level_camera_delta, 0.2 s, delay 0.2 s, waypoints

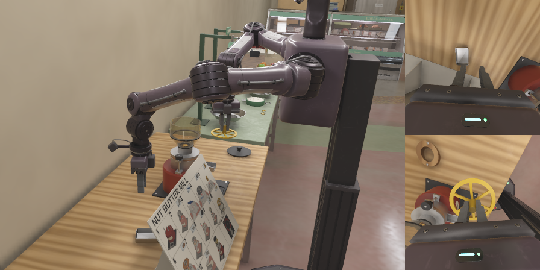R 112 542 1451, 0 100 0, 99 0 13, 14. L -180 606 1047, 0 100 0, 1 0 100, 30. Base. Camera 780, 1 37 93, 100 -3 0

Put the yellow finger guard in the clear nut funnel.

R444410463500475499486 L501500500500500500500 B501500500
